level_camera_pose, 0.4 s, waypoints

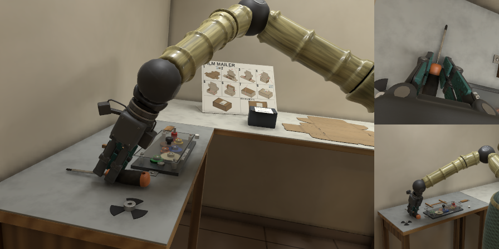R -150 264 574, -43 90 10, 21 -1 98, 26. Base. Camera 293, 2 25 97, 100 -9 0
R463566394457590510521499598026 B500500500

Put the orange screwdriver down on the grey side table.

R463566394457590510521499598045
